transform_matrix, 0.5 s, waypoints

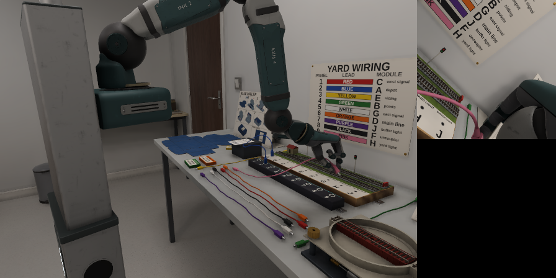R 553 -302 132, 25 -28 -93, 86 -38 35, 1, tips 15 35 124, 16 58 125, 7 44 66. Base. Camera -174 -684 417, 56 79 -24, 81 -59 -4
matrix: 0.448 0.858 0.250 0.553 0.882 -0.378 -0.283 -0.302 -0.148 0.347 -0.926 0.132; gripper: 0.001; thumb: 0.015 0.035 0.124; index: 0.016 0.058 0.125; middle: 0.007 0.044 0.066
base: 0.000 0.000 0.000

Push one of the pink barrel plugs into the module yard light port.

matrix: 0.681 0.596 0.425 0.579 0.651 -0.759 0.020 -0.295 0.335 0.263 -0.905 0.150; gripper: 0.000; thumb: 0.016 0.043 0.122; index: 0.016 0.051 0.123; middle: 0.007 0.044 0.063
